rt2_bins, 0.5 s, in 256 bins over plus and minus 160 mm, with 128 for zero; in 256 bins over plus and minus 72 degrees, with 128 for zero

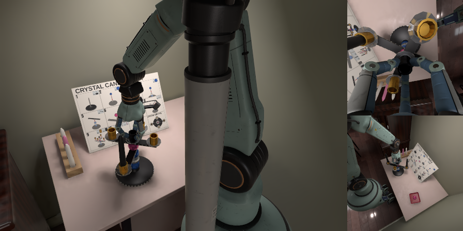R 359 48 216, 1 -1 -100, -53 85 -1, 24, tips 0 -20 146, 18 10 145, -17 10 145. Base. Camera -165 403 769, 54 -59 -59, -70 -71 7

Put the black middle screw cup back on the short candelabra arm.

0 128 128 128 129 128 28 238 128 128 128 128 128 128 128 128 128 128 128 128
